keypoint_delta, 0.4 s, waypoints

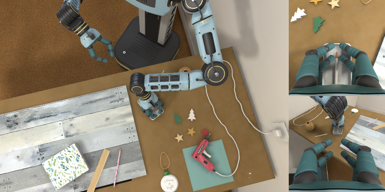R -162 894 324, 61 53 -59, -69 0 -72, 20, tips 19 -18 131, 19 18 131, -19 18 131, -19 -18 131. L 49 1055 104, 36 82 -44, -78 0 -63, 10, tips 19 13 131, 19 -13 131, -19 -14 131, -19 15 131. Camera 1085, 0 99 17, 100 0 0

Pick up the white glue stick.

R500449499497501498503501504t500501500i500500500m500500500r500500500 L500450500496500497503500503t500500500i500500500m500500500r500499501
